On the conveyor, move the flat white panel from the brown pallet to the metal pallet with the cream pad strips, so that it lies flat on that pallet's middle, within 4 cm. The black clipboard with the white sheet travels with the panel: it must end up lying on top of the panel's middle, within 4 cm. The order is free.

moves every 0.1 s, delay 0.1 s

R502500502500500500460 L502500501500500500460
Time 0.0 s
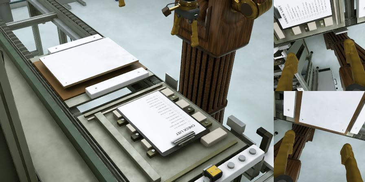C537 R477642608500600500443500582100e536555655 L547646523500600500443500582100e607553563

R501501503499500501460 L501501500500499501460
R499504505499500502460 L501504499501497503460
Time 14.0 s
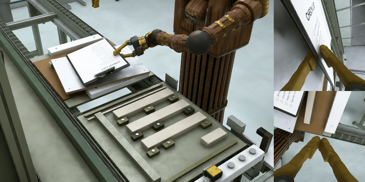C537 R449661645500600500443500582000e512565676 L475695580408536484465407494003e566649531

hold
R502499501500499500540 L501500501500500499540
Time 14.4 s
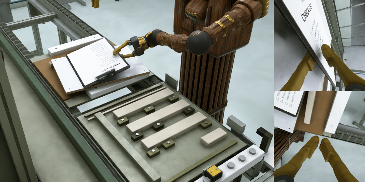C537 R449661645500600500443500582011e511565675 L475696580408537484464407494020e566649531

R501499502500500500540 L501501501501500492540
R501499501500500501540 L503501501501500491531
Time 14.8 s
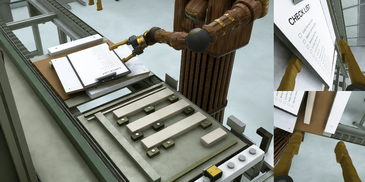C537 R449661645500600500443500582082e511565676 L475696580412545485456411492081e566647531

L518500504501500495500
L522500505
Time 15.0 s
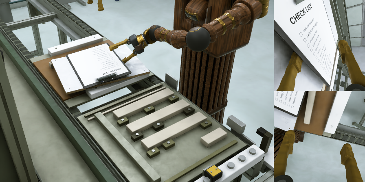C537 R449661645500600500443500582100e512565676 L477696580414548485452413492081e565645531

L521500504
L518500504
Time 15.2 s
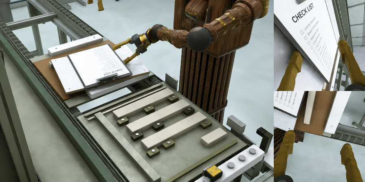C537 R449661645500600500443500582100e512565676 L482696581414550485451413491080e566645529

L513500503
hold
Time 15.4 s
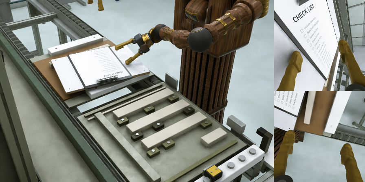C537 R449661645500600500443500582100e512565676 L484697581415550485451413491080e567645529

hold
hold
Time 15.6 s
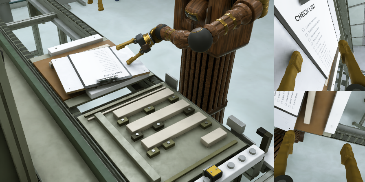C537 R449661645500600500443500582100e512565676 L484697582415550485451413491080e567645528

L506500503500501501460
L511500506500502504460
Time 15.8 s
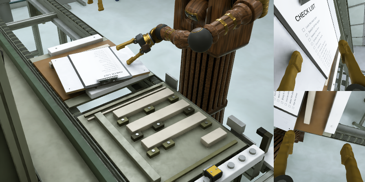C537 R449661645500600500443500582100e512565676 L485697582414550485451413491080e567645528

L520501511500505508460e510514492
L527502515499507511460e513519491
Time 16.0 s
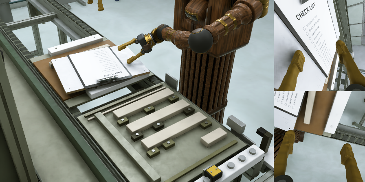C537 R449661645500600500443500582100e512565676 L486697583413548487453412492061e567646528

L535503519499510515474
L539502522499511517500
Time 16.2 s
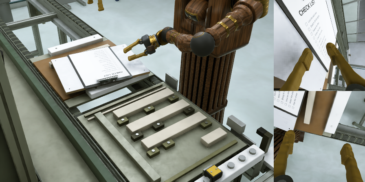C537 R449661645500600500443500582100e512565676 L493697586408539492461408495026e570651526

L541504524499512518500
L541505524499511518500
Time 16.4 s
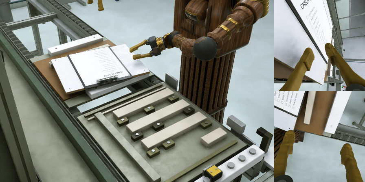C537 R449661645500600500443500582100e512565676 L498698589405532496468405497026e572653525

L536510521499510516500
L530515517500508512500
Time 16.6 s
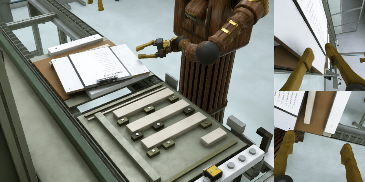C537 R449661645500600500443500582100e512565676 L506699593402520504480402500026e576660525

L519521511500505508500
L510525506500501504500
